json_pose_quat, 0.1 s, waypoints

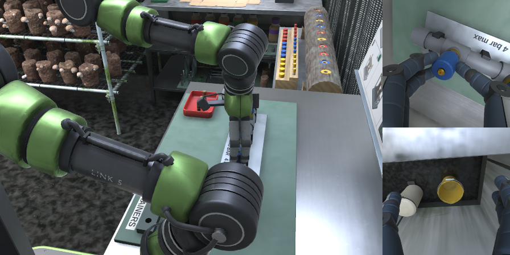R 626 -271 87, 0 0 -100, 100 0 0, 126, tips 0 -75 146, 12 74 147, -12 74 147. L 679 56 115, 6 -31 -95, -19 93 -31, 22, tips 0 21 145, 12 -19 147, -12 -19 147. Base. Camera 728 -549 617, -20 79 -58, 98 21 -4
{"right": {"position": [0.626, -0.271, 0.087], "rotation": [0.001, -0.707, -0.707, 0.001], "gripper": 0.126, "thumb": [0.000, -0.075, 0.146], "index": [0.012, 0.074, 0.147], "middle": [-0.012, 0.074, 0.147]}, "left": {"position": [0.679, 0.056, 0.115], "rotation": [0.013, -0.099, 0.982, -0.158], "gripper": 0.022, "thumb": [0.000, 0.021, 0.145], "index": [0.012, -0.019, 0.147], "middle": [-0.012, -0.019, 0.147]}, "base": [0.000, 0.000, 0.000]}

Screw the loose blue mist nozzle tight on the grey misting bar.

{"right": {"position": [0.624, -0.271, 0.088], "rotation": [0.000, -0.707, -0.707, 0.001]}, "left": {"position": [0.680, 0.055, 0.115], "rotation": [-0.053, 0.336, 0.929, -0.149], "gripper": 0.008, "thumb": [0.000, 0.009, 0.141], "index": [0.012, -0.010, 0.143], "middle": [-0.012, -0.009, 0.143]}}
